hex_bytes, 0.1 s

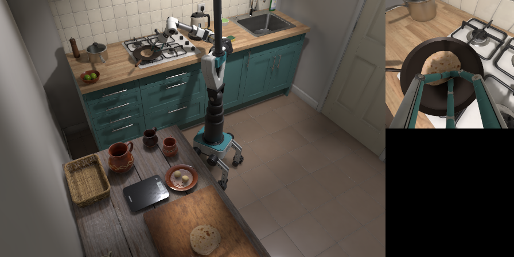R -340 1236 2279, -61 76 22, 65 32 69, 1, tips 0 -4 200, 5 2 201, -7 7 201. Base. Camera 1364, 0 69 72, 100 -1 0

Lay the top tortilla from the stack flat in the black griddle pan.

800800800800800800FD3800800800800800800800800800800800800
